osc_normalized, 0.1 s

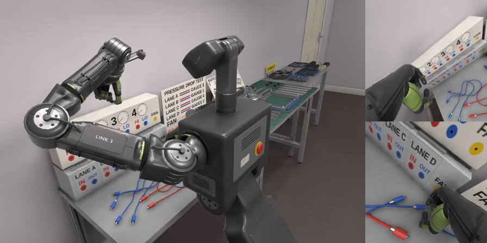R 516 -232 18, -5 16 -99, 95 31 0, 9, tips 17 30 106, 18 63 108, 6 43 74, -10 40 66, -21 39 59. L 395 157 437, 0 0 -100, -100 0 0, 4, tips 17 -33 106, 18 -61 108, 6 -44 74, -10 -40 66, -22 -39 60. Base. Camera -363 602 738, 63 -66 -42, -74 -67 -6

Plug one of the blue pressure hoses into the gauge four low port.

[-0.005, -0.008, 0.001, 0.000, 0.000, 0.000, 0.86, 0.000, 0.006, 0.000, 0.000, 0.000, 0.000, 0.000, 0.000, 0.000, 0.000, 0.000, 0.000, 0.000, 0.000, 0.000, -0.002, -0.003, 0.001, 0.000, 0.000, 0.000, 0.91, 0.000, 0.000, 0.000, 0.000, 0.000, 0.000, 0.000, 0.000, 0.000, 0.000, 0.000, 0.000, 0.000, 0.000, 0.000, 0.000, 0.000, 0.000]
